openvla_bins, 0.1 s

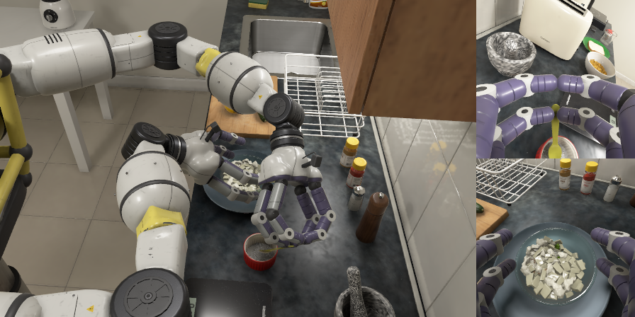R 21 25 1249, 75 17 64, 40 65 -64, 134, tips 29 -86 236, 29 73 236, -29 88 234, -29 -88 235. L 137 205 984, 6 95 -29, -88 -9 -46, 0, tips 29 13 210, 29 -9 210, -29 -14 211, -29 15 211. Camera 987, 2 -71 -71

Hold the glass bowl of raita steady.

128 128 128 128 128 128 167 128 128 128 128 128 128 128 128 128 128 128 128 129 129 132 129 124 127 0 128 128 128 128 128 128 128 128 128 128 128 128
